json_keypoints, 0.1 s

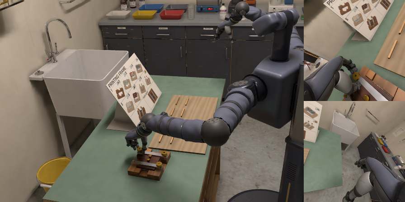R 537 -246 294, 0 0 -100, 100 0 0, 96, tips 15 -12 123, 21 106 124, 4 106 125, -13 107 122, -28 104 102. L 362 562 58, 0 0 -100, -100 -5 0, 32, tips 14 -23 124, 23 -70 125, 6 -70 126, -10 -41 66, -21 -39 59. Base. Camera -607 1228 966, 68 -54 -50, -65 -75 -8
{"right": {"points": [537.5, -246.5, 413.6, 479.5, -246.5, 293.6, 595.5, -246.5, 293.5], "thumb": [14.9, -12.0, 123.1], "index": [21.1, 105.6, 124.2], "middle": [3.9, 106.3, 125.3], "ring": [-12.5, 106.7, 121.6], "little": [-28.1, 104.4, 102.2]}, "left": {"points": [361.6, 561.6, 178.0, 335.8, 560.7, 57.9, 387.7, 563.4, 58.0], "thumb": [14.4, -23.3, 124.3], "index": [23.2, -70.1, 125.0], "middle": [6.0, -70.4, 125.7], "ring": [-9.9, -40.6, 66.0], "little": [-21.2, -39.1, 59.1]}, "base": [0.0, 0.0, 0.000]}

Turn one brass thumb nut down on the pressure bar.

{"right": {"points": [537.6, -246.7, 413.0, 479.5, -246.7, 293.0, 595.5, -246.6, 293.0]}, "left": {"points": [361.9, 561.0, 177.9, 337.2, 552.8, 57.9, 386.5, 569.8, 58.0], "thumb": [14.6, -23.2, 124.3], "index": [23.2, -69.3, 125.0], "middle": [6.0, -70.5, 125.7], "ring": [-9.9, -40.6, 65.5], "little": [-20.5, -38.4, 58.5]}}
